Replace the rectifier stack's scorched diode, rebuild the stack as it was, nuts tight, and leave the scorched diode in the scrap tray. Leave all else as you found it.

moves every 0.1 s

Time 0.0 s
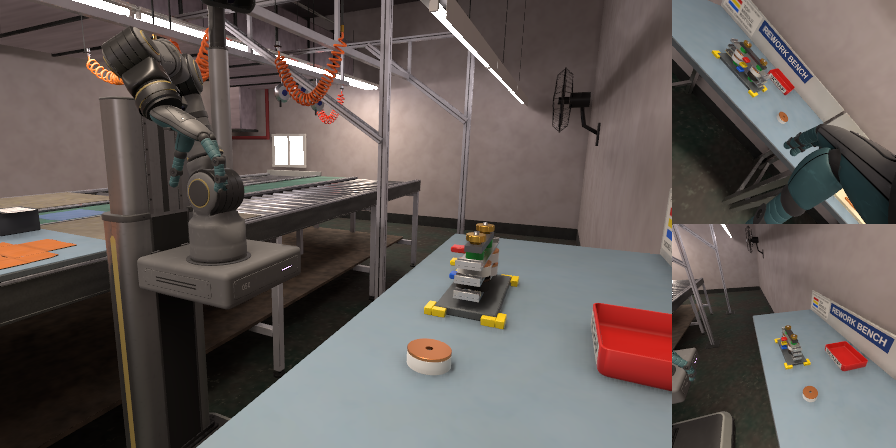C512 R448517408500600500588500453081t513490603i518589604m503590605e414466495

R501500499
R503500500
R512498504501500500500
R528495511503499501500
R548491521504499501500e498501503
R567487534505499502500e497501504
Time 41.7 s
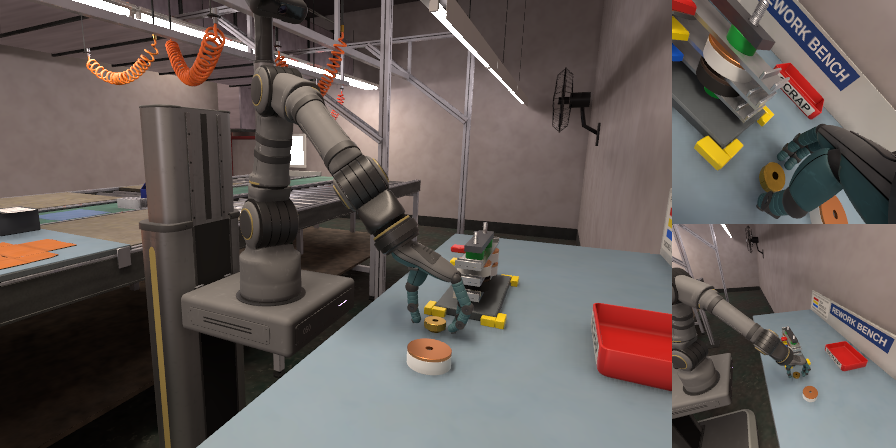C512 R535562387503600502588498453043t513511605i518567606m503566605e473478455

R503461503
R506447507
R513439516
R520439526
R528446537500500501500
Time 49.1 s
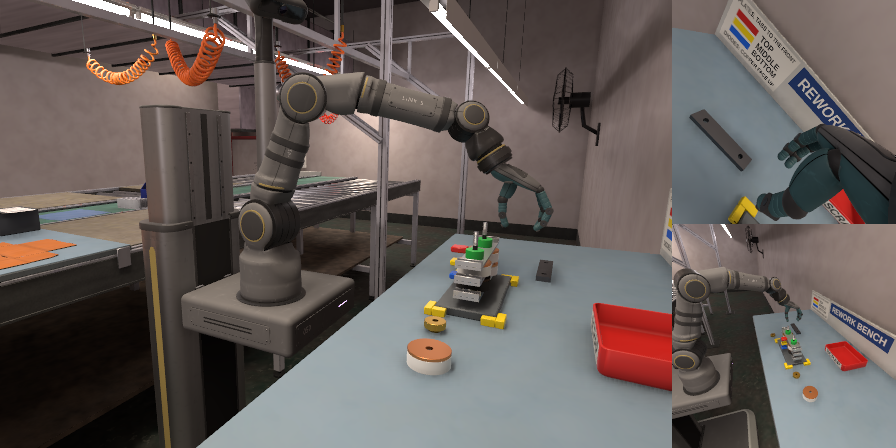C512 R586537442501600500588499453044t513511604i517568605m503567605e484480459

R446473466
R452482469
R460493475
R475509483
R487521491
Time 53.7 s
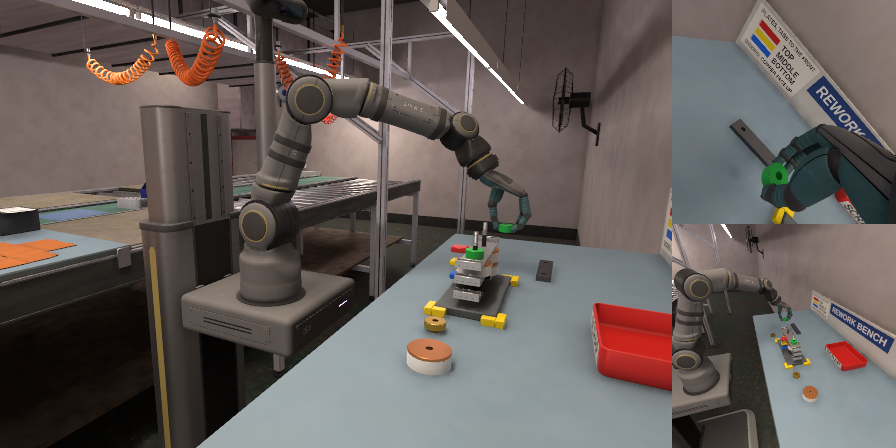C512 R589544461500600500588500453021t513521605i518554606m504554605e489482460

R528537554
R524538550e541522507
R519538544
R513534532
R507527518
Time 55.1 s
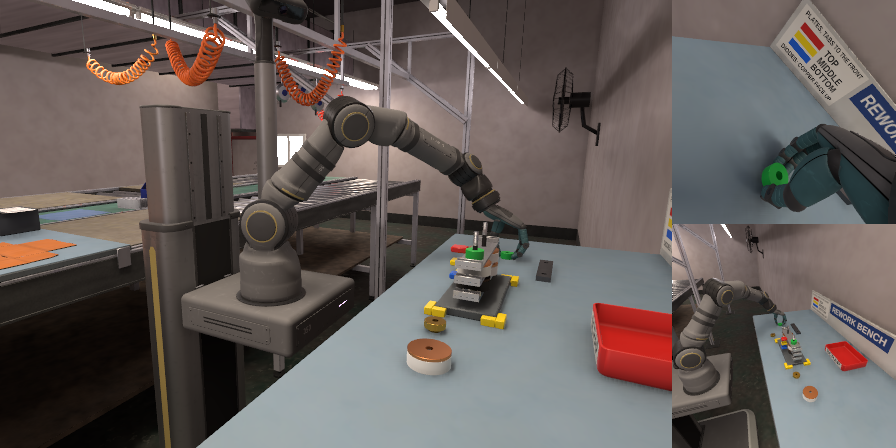C512 R600563482500600500588500453021t513520605i518555606m503554605e507491464

Rt500499500i500502500m500502500
Rt500498500i500503500m500503500
R499499499t500497500i500503500m500503500
R499492499t500491500i500510500m500509500
R499482498t500488499i500514499m500511500
R497471493t500492499i499509499
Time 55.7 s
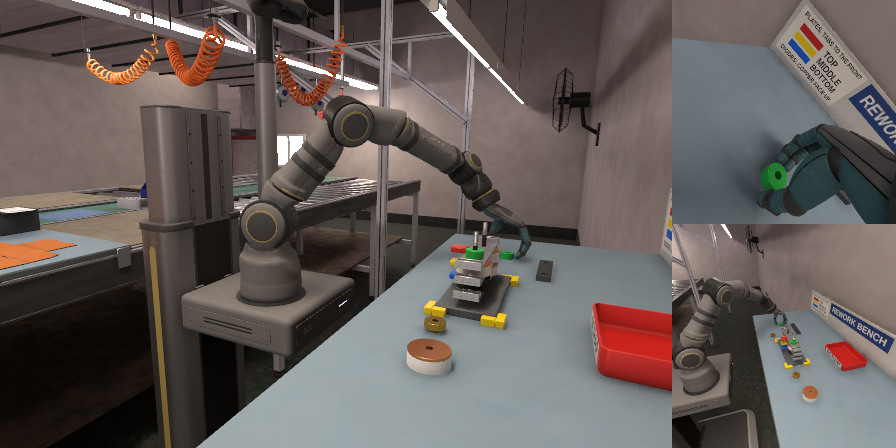C512 R600562482500600500588500453039t513512605i518565606m503564606e506491464

R492465486t500499500i499503500m500504500
R484462473i500499500
R476462460
R471463450
R468464446i500499500
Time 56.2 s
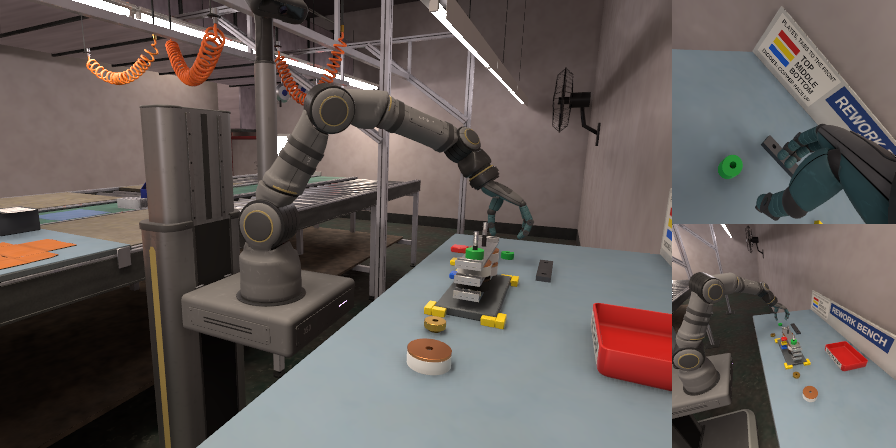C512 R594548472501600500588499453044t513511605i518568605m503567606e495484461

R467467443
R466469442
R465472441
R465473441
R465475440
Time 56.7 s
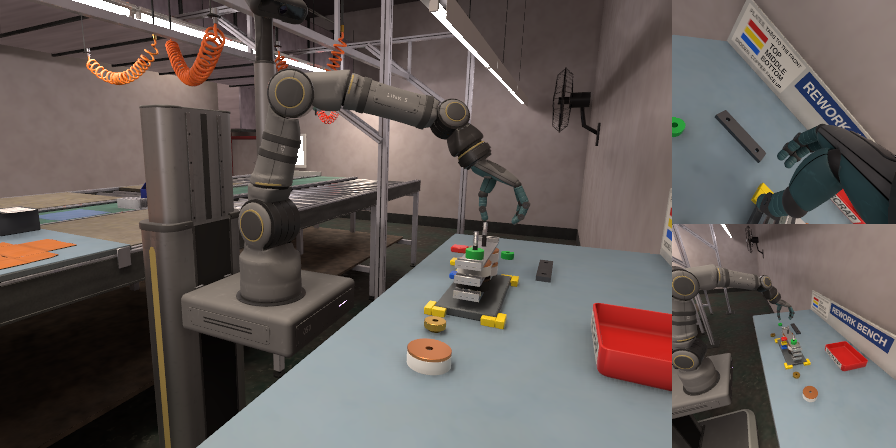C512 R580536450501600500588500453043t513511605i518567605m503567606e478478463

R465476440
R464478439
R464481439
R464486438
R464491439
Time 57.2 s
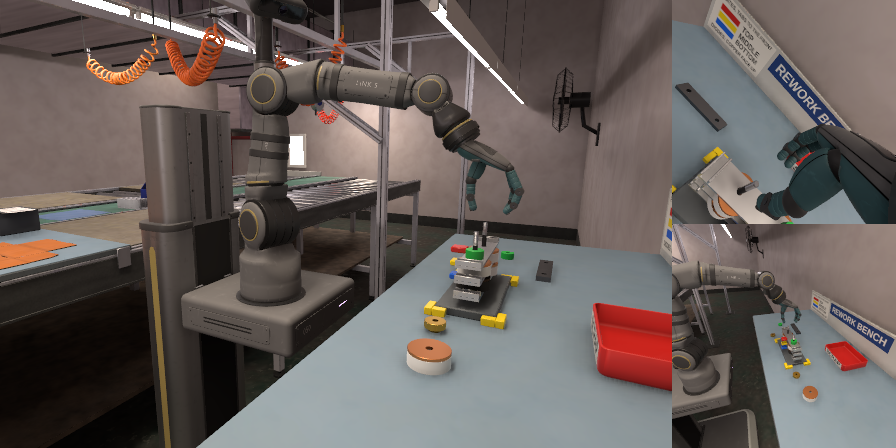C512 R566528426500600500588500453043t513511605i518567605m503567606e469477467

R469502447
R475514458
R485526473
R492532486
R497530495
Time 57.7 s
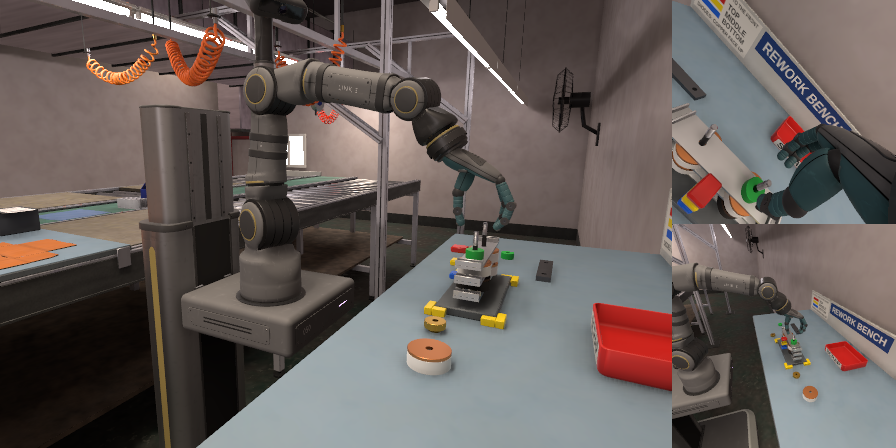C512 R556533411500600500588500453043t513511605i518567605m503567606e468477466

R499524499
hold
R500507500
hold
hold
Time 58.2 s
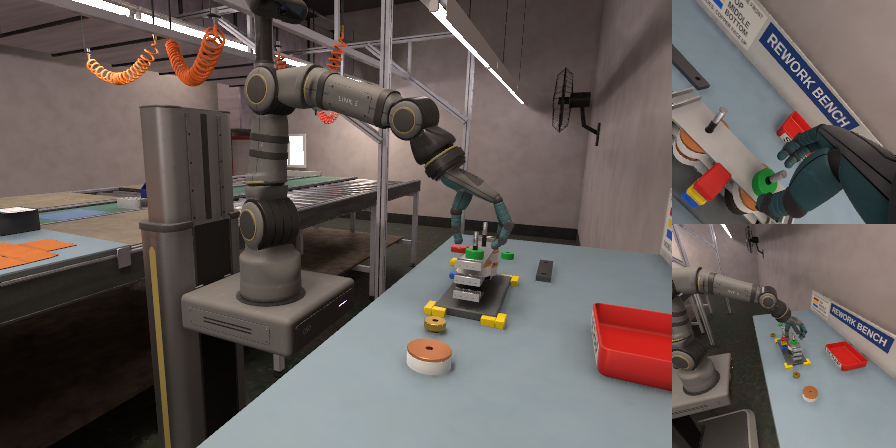C512 R556539411500600500588500453043t513511605i518567605m503567606e469477465

hold
R500506499t500503500i500497500m500497500
R500512499t500505500i500495500m500494500
R500514500t500505500i500495500
R500512500t500505500i500495500m500494500
Rt500505500i500495500m500494500
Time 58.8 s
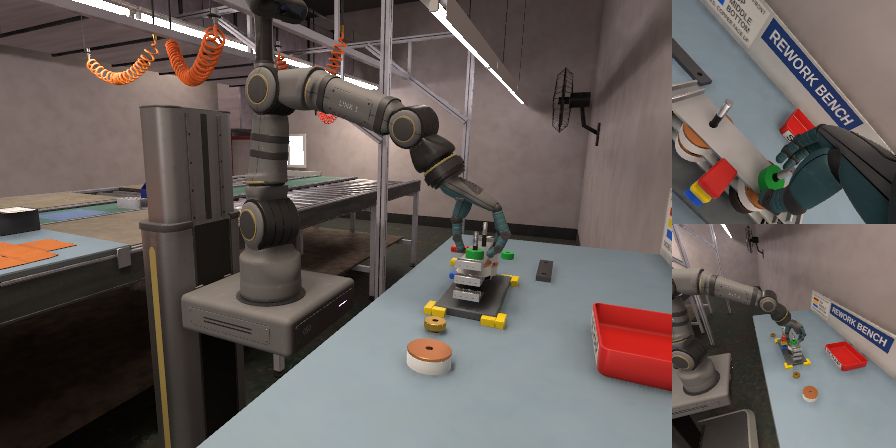C512 R556543411500600500588500453032t513516605i518561605m503561606e469477465

R500504499t500505500i500495500m500494500
Rt500505500i500495500m500494500
Rt500505499i500495500m500494499
Rt500500499i500495500m500494499
Rt500504499i500499499m500499499
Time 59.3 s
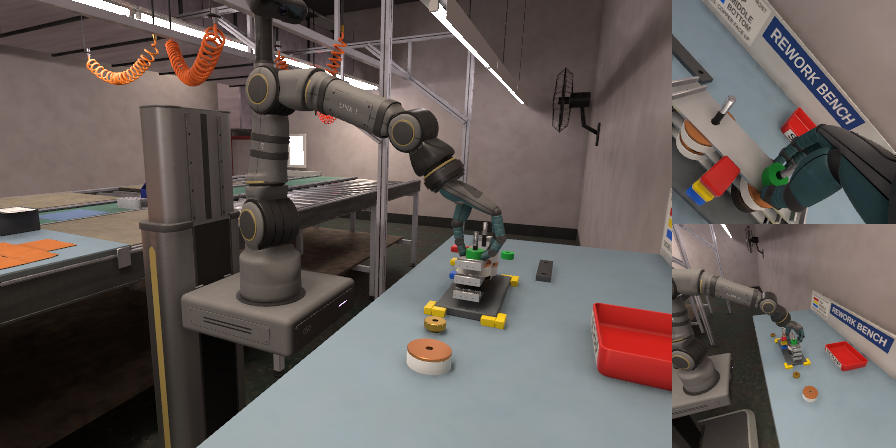C512 R556544411500600500588500453022t513519605i518555606m503553606e470477465

Rt500510498i499497499m500499499
Rt501515497i499496499m500498499
Rt501513497i500494498
Rm500496498
Rt500510498i500495499m500496499
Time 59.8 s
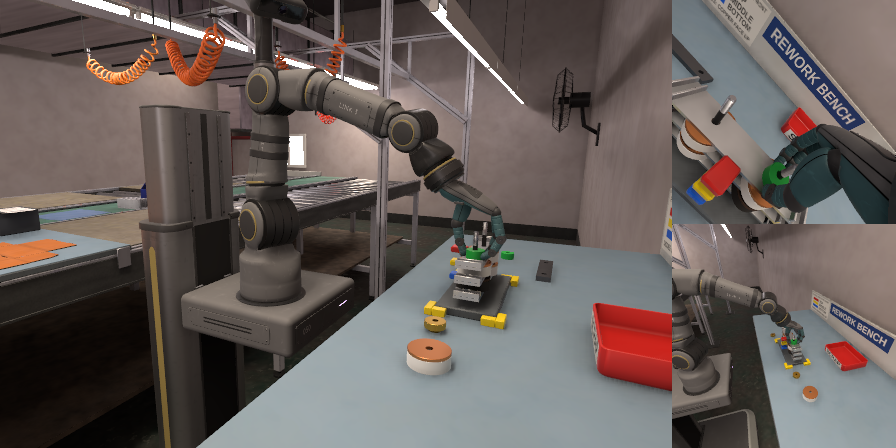C512 R556544411500600500588500453021t513521604i518555605m503554605e470477465

Rt500508498i499496499m500497499
R500497499
R500492499
R500485499i500496499
R501476499
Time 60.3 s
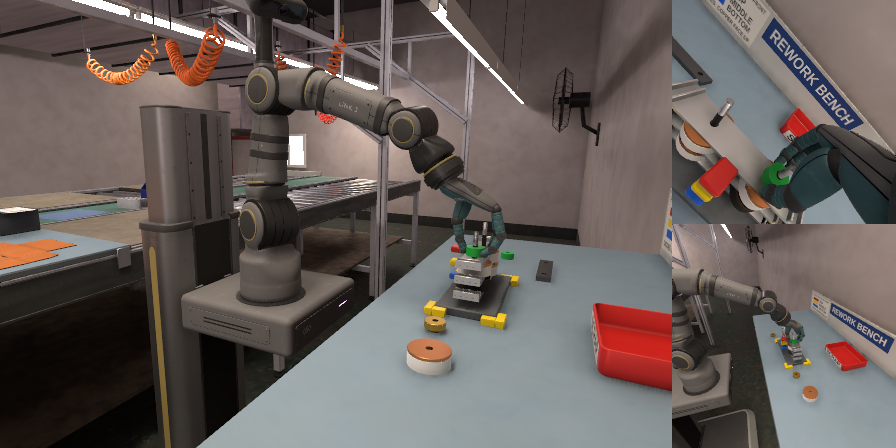C512 R556542411500600500588500453021t513521604i517555605m503554605e469477465

R501471500
R501467500
R504468504
R509471511
R518479524
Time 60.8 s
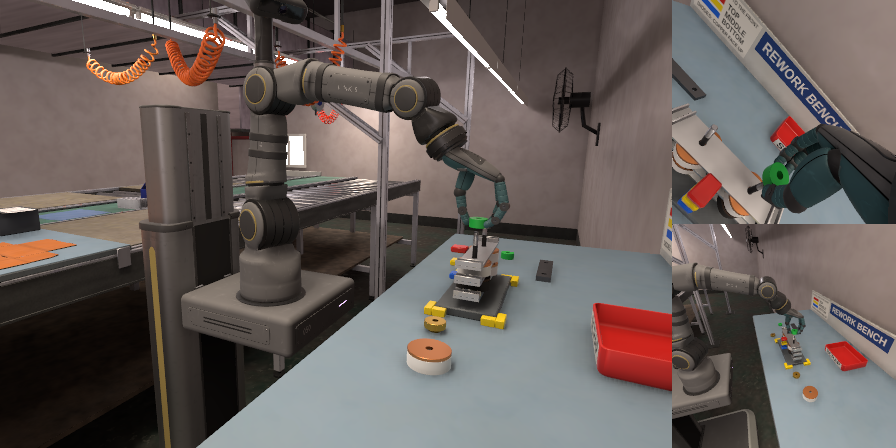C512 R557530412500600500588500453021t513521604i518555605m503554605e468477466

R528488537
R535498547
R538506553
R538512555
R536517555t500510498i500495499m501496499
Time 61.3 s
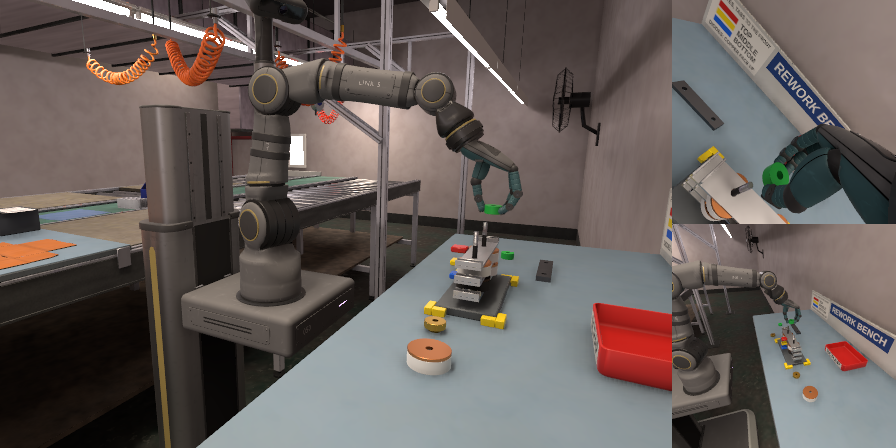C512 R569529429500600500588500453021t513521604i518555605m503554605e471477465

R535521554t500511498i500494499
R533526553i500493498
R531531552m500495498
R528536550
R525542546t500511497i499494498
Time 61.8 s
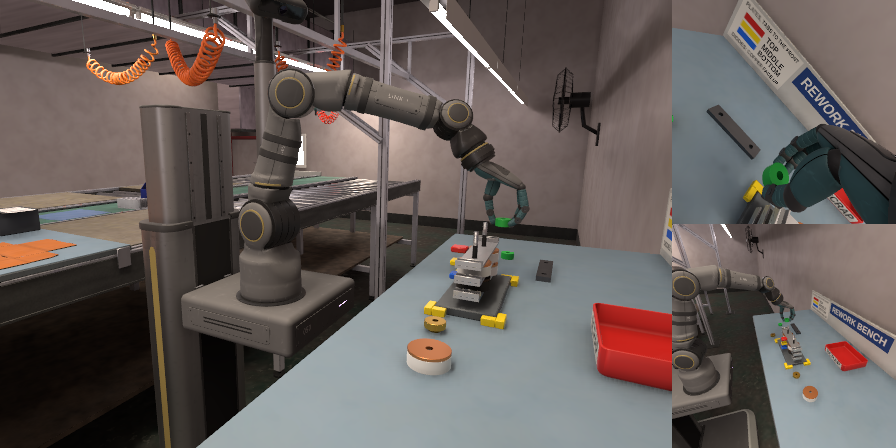C512 R583539450500600500588500453021t513521605i518555605m503554605e481479462

R521549540
R516552532e532512493
R511551521t501510498i500495499
R506543512t501509498i500496499m500496499
R502532505t501508498m500497499
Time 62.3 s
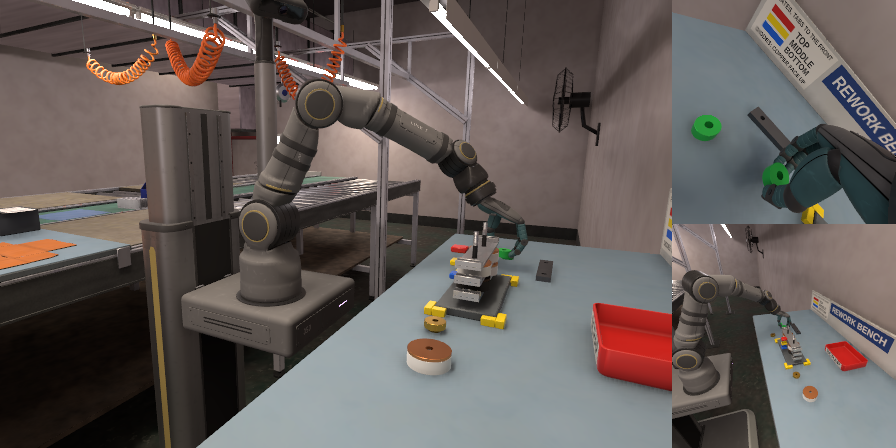C512 R589558462500600500588500453021t513521604i518555605m503554605e492483459

R500520502
R499511500
hold
hold
hold
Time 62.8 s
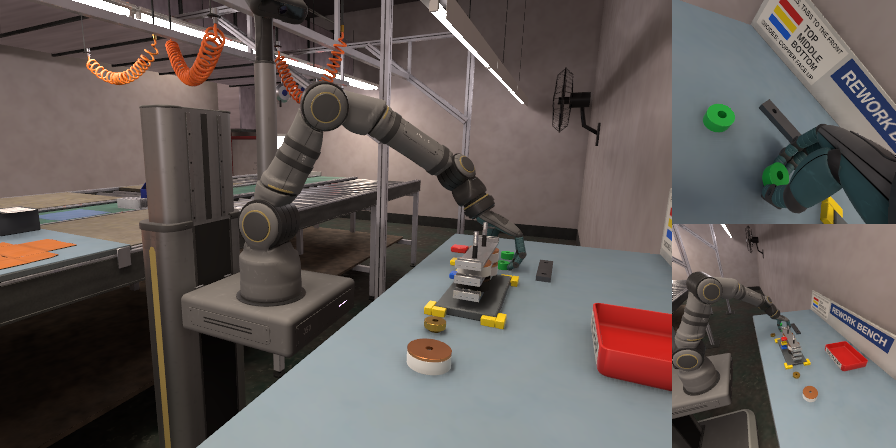C512 R589564462500600500588500453021t513521604i518555605m503554605e494484459

Rt500506499i500497499
R500501499t500502500i500499500m500499500
Rt500499500i500501500m500501500
Rt500499500i500501500m500502500
Rt500498500i500502500m500503500
R500500499t500497500i500503500m500503500
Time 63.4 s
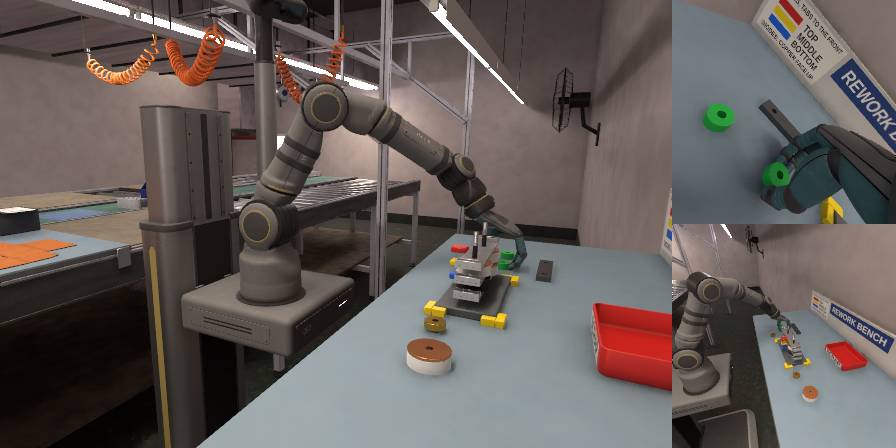C512 R589564462500600500588500453024t513520604i518558605m503556605e494484459

R500493499t500493500i500506500m500508500
R500483498t500486500i500511500m500515500
R497469495t500483500i500515500m500518500
R493458490t500483500i500517500m500517500
R485452481t500484500i500518500m500516500
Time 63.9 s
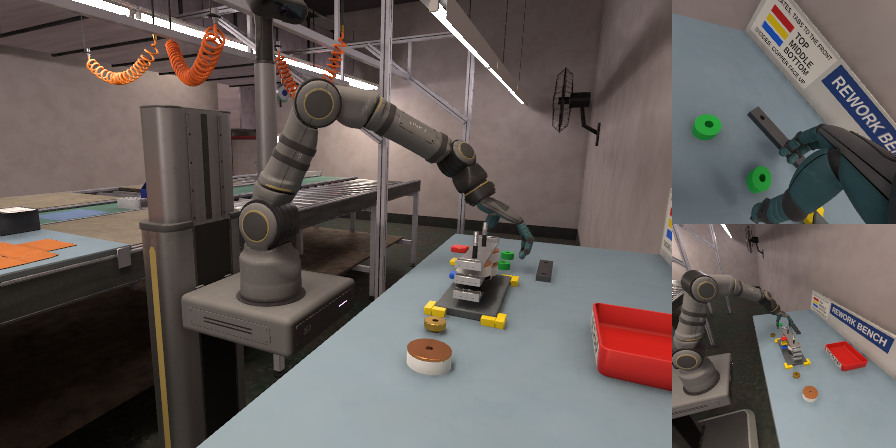C512 R588555461500600500588500453065t513500605i518577606m503578606e491482459

R479449472t500488499i499511500m500512500
R472452464t500494499i499507499
R469455459
R466460456
R465463453
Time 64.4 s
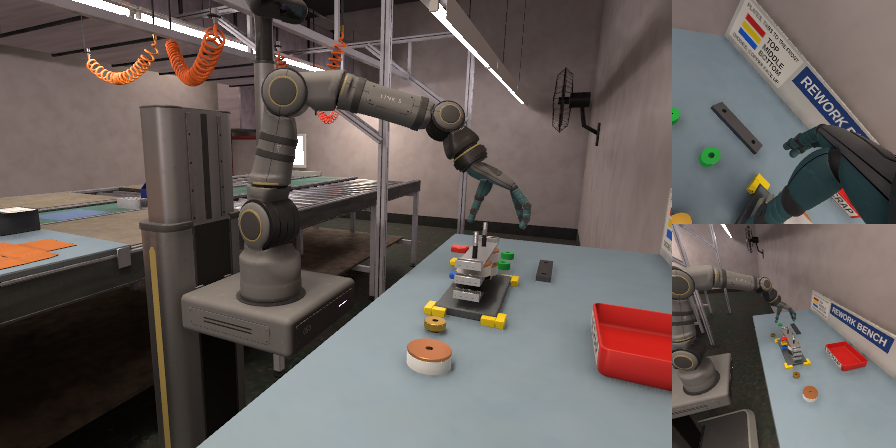C512 R578538448500600500588500453081t513491604i517588605m503587606e476478464

R463469452
R462476450
R462488450
R464502452
R470523460
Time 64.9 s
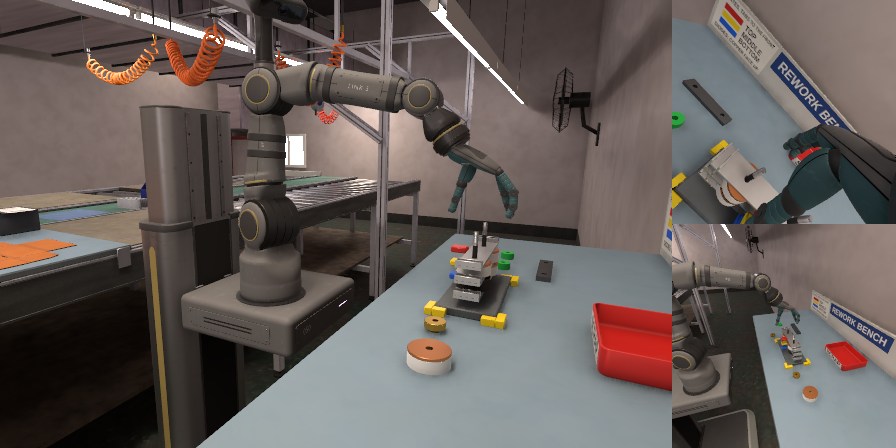C512 R562530428500600500588500453081t513491604i517588605m503587606e467477470

R479539471
R488544484
R494540492
R498531497
R499523499
